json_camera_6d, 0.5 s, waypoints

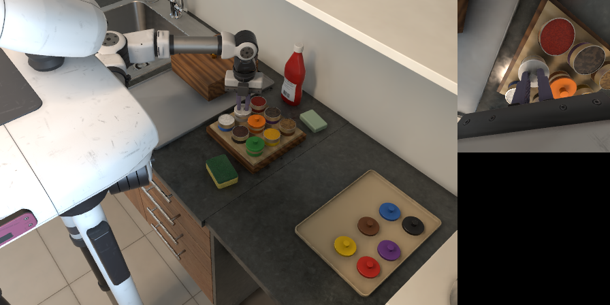R 46 -148 1298, 0 67 74, 99 9 -7, 14. Base. Camera 951, 1 -67 -75
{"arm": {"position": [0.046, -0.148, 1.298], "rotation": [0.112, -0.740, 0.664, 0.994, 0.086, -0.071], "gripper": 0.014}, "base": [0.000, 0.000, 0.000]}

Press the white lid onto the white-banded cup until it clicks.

{"arm": {"position": [0.046, -0.151, 1.295], "rotation": [0.110, -0.738, 0.666, 0.994, 0.088, -0.067], "gripper": 0.000}, "base": [0.000, 0.000, 0.000]}
